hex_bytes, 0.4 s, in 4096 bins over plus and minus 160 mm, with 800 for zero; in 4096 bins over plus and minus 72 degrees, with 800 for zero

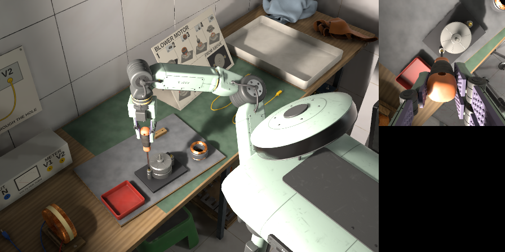R -144 1040 1031, 0 100 -1, 100 0 -8, 31. Base. Camera 2148, 0 70 72, 100 0 0

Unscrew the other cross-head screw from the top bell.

7FF80D8487FF80E6AED17800800800
